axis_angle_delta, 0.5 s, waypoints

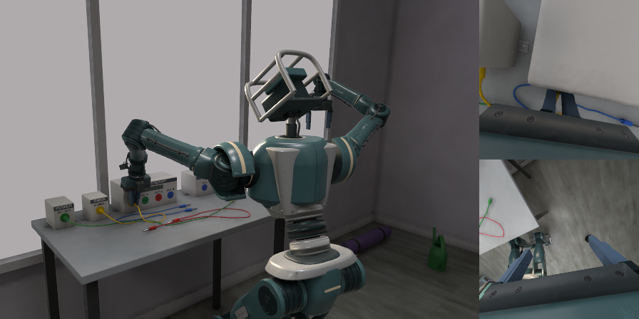R 362 -421 364, 0 0 -100, 0 -100 0, 110. L 584 373 51, 25 5 -97, 21 -98 1, 11. Base. Camera -912 748 562, 84 -50 -21, -50 -86 2

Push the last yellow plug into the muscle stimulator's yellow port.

right position: 0.0 0.0 0.0; rotation: -0.47 -0.88 -0.11 0.1
left position: -0.1 -0.1 0.0; rotation: -0.25 0.93 0.25 0.1; gripper: 3.0
base: -0.1 0.0 0.0
